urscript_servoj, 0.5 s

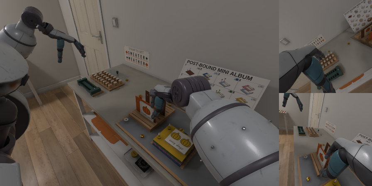R joints 124 58 -78 124 96 -51 21, 623 -49 953, -13 30 -95, 64 75 14, 27, tips 21 23 153, 22 87 155, 9 54 92. L joints 10 77 71 125 89 -98 23, 490 527 1083, 0 0 -100, -100 0 0, 119, tips 21 14 152, 30 -130 154, 6 -130 154. Torso joints 266. Base. Camera 279 -374 1353, 53 65 -55, 76 -65 -3
servoj([2.1652, 1.0113, -1.3553, 2.1634, 1.6723, -0.8909, 0.3679]) # right
rq_move(197) # right
set_thumb([0.021, 0.023, 0.153]) # right
set_index([0.022, 0.087, 0.155]) # right
set_middle([0.009, 0.054, 0.092]) # right
servoj([0.1746, 1.3510, 1.2345, 2.1776, 1.5542, -1.7165, 0.4020]) # left
rq_move(0) # left
set_thumb([0.021, 0.014, 0.152]) # left
set_index([0.030, -0.130, 0.154]) # left
set_middle([0.006, -0.130, 0.154]) # left
set_torso([0.266])
set_base([0.000, 0.000, 0.0000])

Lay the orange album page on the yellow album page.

servoj([2.1672, 0.9918, -1.3863, 2.2054, 1.4591, -0.8106, 0.8428]) # right
rq_move(238) # right
set_thumb([0.022, 0.039, 0.152]) # right
set_index([0.024, 0.072, 0.153]) # right
servoj([0.1740, 1.3494, 1.2339, 2.1786, 1.5535, -1.7158, 0.4017]) # left
set_base([0.000, 0.000, 0.0001])
